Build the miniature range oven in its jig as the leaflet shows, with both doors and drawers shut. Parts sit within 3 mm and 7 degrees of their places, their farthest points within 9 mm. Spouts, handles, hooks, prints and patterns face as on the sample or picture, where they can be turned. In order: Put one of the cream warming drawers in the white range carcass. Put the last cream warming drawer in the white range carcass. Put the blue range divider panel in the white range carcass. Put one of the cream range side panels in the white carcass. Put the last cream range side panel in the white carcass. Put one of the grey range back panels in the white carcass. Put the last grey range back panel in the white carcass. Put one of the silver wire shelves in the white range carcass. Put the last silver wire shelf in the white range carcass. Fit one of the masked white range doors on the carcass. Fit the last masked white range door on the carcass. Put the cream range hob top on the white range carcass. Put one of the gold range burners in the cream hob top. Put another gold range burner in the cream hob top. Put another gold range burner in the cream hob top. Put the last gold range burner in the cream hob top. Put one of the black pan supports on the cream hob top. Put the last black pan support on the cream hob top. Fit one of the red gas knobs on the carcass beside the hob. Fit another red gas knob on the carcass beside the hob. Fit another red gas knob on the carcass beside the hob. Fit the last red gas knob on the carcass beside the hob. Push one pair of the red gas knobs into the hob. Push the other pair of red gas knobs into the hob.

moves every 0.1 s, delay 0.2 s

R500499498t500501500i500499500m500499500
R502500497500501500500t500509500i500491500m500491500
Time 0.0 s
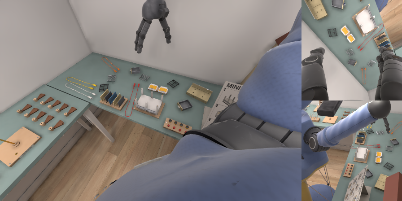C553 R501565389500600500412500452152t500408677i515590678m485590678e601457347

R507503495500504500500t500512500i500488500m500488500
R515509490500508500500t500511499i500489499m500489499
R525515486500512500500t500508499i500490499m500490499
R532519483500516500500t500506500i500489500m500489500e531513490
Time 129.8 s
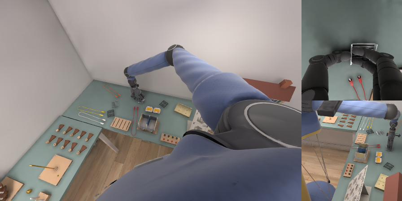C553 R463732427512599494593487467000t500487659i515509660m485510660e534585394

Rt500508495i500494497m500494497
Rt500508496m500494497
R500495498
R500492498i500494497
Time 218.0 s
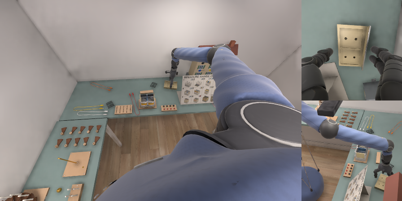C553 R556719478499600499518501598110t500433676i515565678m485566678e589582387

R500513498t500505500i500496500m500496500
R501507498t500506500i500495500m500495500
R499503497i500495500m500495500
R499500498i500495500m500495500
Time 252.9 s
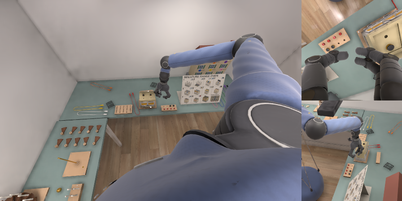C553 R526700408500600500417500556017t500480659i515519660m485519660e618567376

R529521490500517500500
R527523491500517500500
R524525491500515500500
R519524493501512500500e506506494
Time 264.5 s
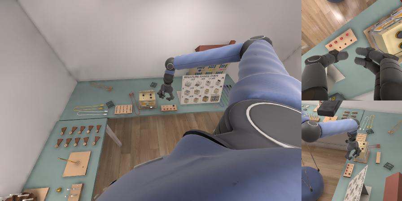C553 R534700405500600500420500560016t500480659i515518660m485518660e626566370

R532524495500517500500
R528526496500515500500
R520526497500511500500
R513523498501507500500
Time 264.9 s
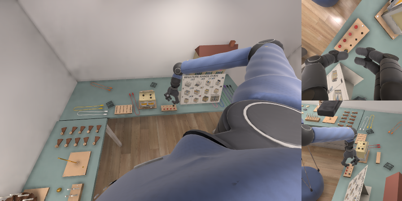C553 R547709404500600500436500577016t500480659i515518660m485518660e632568366

R508518498501504500500
R505513498500503500500
R503509498
R501505498
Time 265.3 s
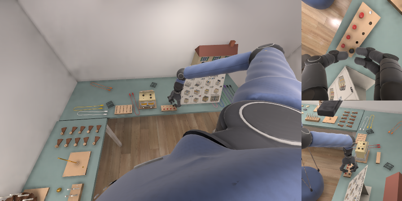C553 R554721403500600500447500585016t500480659i515518660m485518660e633572364

R500502498501500500500
hold
hold
hold
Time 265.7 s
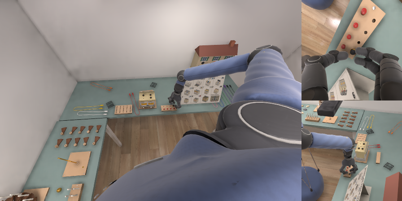C553 R554723403500600500448500585016t500480659i515518660m485518660e633573364

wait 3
R499502500
R499505501
R499505500
R500504499
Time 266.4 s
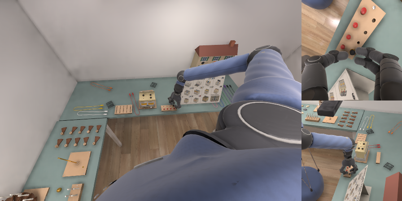C553 R554724403500600500448500585016t500480659i515518660m485518660e633573364

R500504499e496501503
R499503499
R498501499500500501500
R500500498
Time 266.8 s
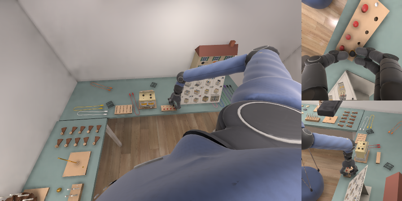C553 R554727404500600500448500585016t500480659i515518660m485518660e631574365

hold
Rt500505500i500496500m500495500
Rt500506500i500495500
Ri500495500m500495500
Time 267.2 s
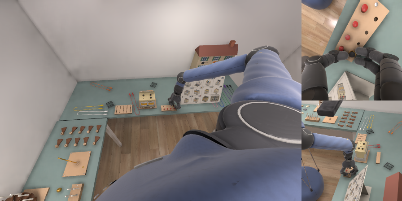C553 R554728404499600500448500585015t500481659i515518660m485517660e631574365

Rt500504500i500495500m500494500
Rt500499499i500495500m500499499
Ri500495500m500500499
Rt500499499i500494499
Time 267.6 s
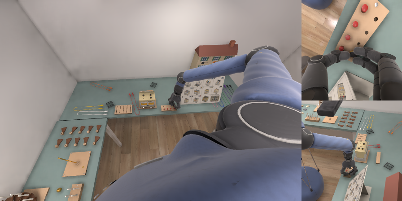C553 R554727404499600500448500585007t500484660i515513661m485513661e631574365

Rt500502499i500499499m500498499
Rt500504499m500497499
Rt500503499
hold
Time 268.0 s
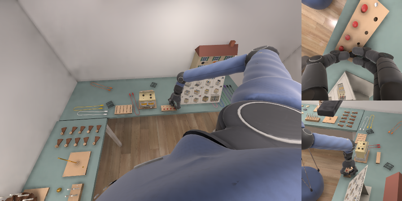C553 R554728404499600500448500585007t500483659i515510660m485514660e631574365

R499497499
R499496499
R500496499
hold
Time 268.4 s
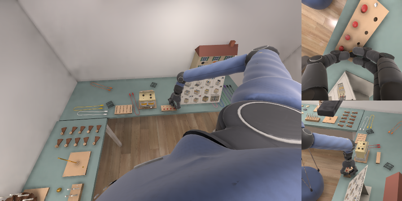C553 R554727404499600500448500585007t500483659i515511660m485514661e631574365

hold
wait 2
R499493498
R499487498
R497481499
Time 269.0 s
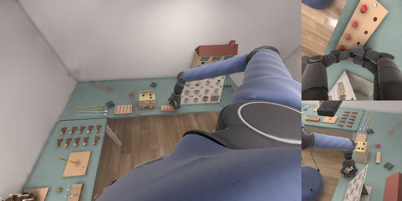C553 R554727404499600500448500585007t500483659i515511660m485514661e632573364

R493475500500498500500
R484466500500493500500
R475462501500490500500
R466464501500487499500e485491514
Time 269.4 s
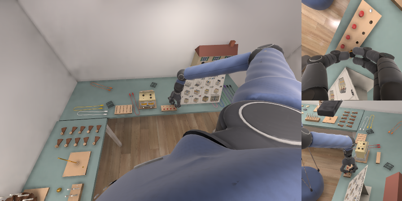C553 R552718404499600500445499584007t500483659i515511660m485514661e633570364

R461468501500484499500m500496498e477493519
R457472502500483499500t500503498e475495520
R457476501500483500500e472497520
R457479501500482500500t500503499
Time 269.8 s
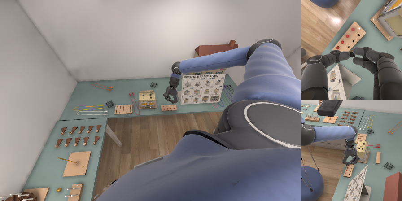C553 R539704405499600500431499573007t500483659i515511660m485514661e628567369

R458482501500482500500t500502499
R457484501500483500500
R458487501500483500500
R457489501500483500500e463498519
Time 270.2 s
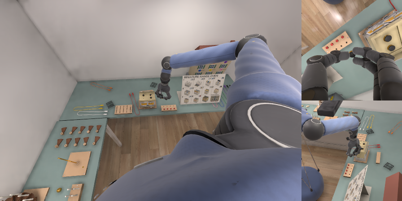C553 R519695406499600500413499549006t500483659i515511660m485514661e613566379

R457490501500483500500
R457492501500483500500
R459495501500483500500
R463499500500485500500
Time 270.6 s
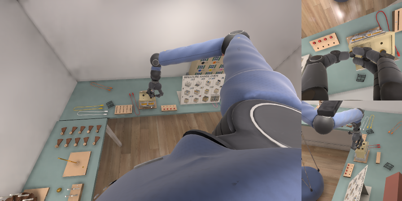C553 R501691407499600500403499525007t500483659i515511660m485514661e597565387

R467502500501487500500
R474505500501489500500e474502508
R480508500500491500500
R487509499500494500500
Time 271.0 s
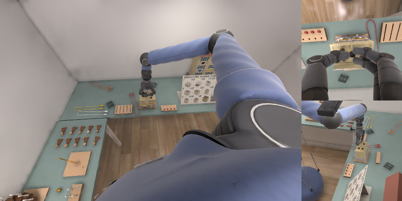C553 R485692408499600500400499503007t500483659i515511660m485514661e583566392

R492508499501497500500
R495505499501498501500
R496503498
R498501498
